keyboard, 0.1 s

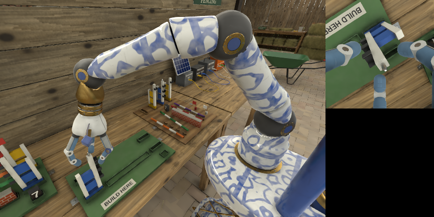R -221 372 324, -17 97 -18, -97 -13 22, 53, tips 0 -35 147, 30 17 147, -30 17 146. Base. Camera 1407, 0 53 85, 100 0 0

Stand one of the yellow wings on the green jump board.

> z5
